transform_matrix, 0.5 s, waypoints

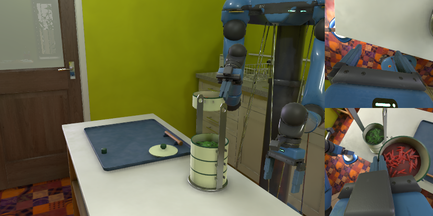R 464 -41 282, 68 14 -72, 19 -98 -1, 6. L 570 245 61, 16 -1 -99, -32 -95 -4, 94. Base. Camera 1426 502 533, -72 -65 -27, -67 74 0
right matrix: 0.709 0.189 0.680 0.464 0.131 -0.982 0.136 -0.041 0.693 -0.008 -0.721 0.282; gripper: 0.006
left matrix: 0.934 -0.319 0.164 0.570 -0.321 -0.947 -0.012 0.245 0.159 -0.041 -0.986 0.061; gripper: 0.094
base: 0.000 0.000 0.000

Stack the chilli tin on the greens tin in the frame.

right matrix: 0.616 0.521 0.591 0.479 0.373 -0.854 0.364 0.037 0.694 -0.004 -0.720 0.320; gripper: 0.000
